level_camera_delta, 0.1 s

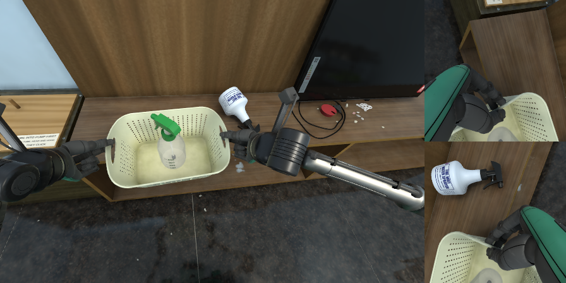R 73 392 296, -74 46 50, 65 69 32, 0, tips 14 40 124, 23 53 126, 6 52 124, -10 42 56, -22 41 51. L -230 393 250, 55 45 70, 70 -71 -9, 1, tips 15 -34 124, 23 -48 125, 6 -50 124, -10 -43 56, -22 -42 51. Base. Head -10 25. Camera 975, 7 82 57, 100 -9 0

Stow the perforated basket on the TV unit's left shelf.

R524503460500502501500t504520492i498487494m499494497r500500500l500500500 L520503466501502500499t503481493i497508496m499507496r500500500l501501501 B500500500
